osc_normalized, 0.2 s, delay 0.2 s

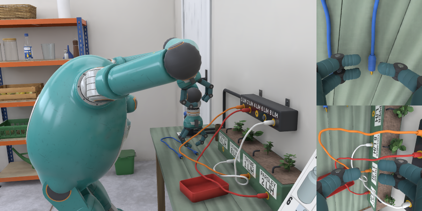R 420 -149 273, 45 11 -89, 89 7 46, 24, tips 0 -21 130, 12 20 131, -12 20 131. L 440 54 34, -2 -1 -100, 99 15 -2, 24, tips 0 21 130, 12 -20 131, -12 -20 131. Base. Camera 114 -1209 497, 13 97 -20, 99 -14 -3

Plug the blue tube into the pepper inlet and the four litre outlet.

[0.000, 0.000, 0.000, 0.000, 0.000, 0.000, 0.63, 0.000, 0.000, 0.000, 0.000, 0.000, 0.000, 0.000, 0.000, 0.000, 0.024, -0.007, -0.049, 0.001, 0.000, 0.028, 0.62, 0.000, 0.000, 0.000, 0.000, 0.000, 0.000, 0.000, 0.000, 0.000, 0.000, 0.000, 0.000]
